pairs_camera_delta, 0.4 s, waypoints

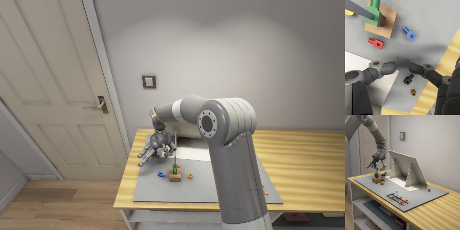R -59 237 824, 0 86 51, -97 14 -22, 24, tips 0 -25 158, 30 120 161, 0 23 160, -30 122 160. Base. Camera 1574, 0 -81 -59

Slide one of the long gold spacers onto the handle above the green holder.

position x=-92 y=-49 z=+122 rotation rx=+5.0 ry=-12.4 rz=-6.6 grip=-1 thumb thumb_x=+0 thumb_y=+1 thumb_z=+0 index index_x=+0 index_y=+5 index_z=-5 middle middle_x=+0 middle_y=+0 middle_z=+0 ring ring_x=+0 ring_y=+4 ring_z=-4 | base forward=+0 left=+0 turn_left=+0.0
